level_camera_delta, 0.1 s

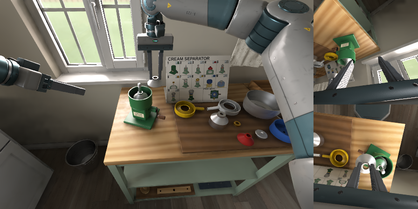R -6 286 507, 0 100 -2, -100 0 -4, 27. L -313 274 395, 29 71 64, -91 0 41, 80. Base. Camera 580, 0 67 75, 100 0 0

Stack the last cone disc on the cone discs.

R441502523501500501490 L500500500500500500500 B500500500
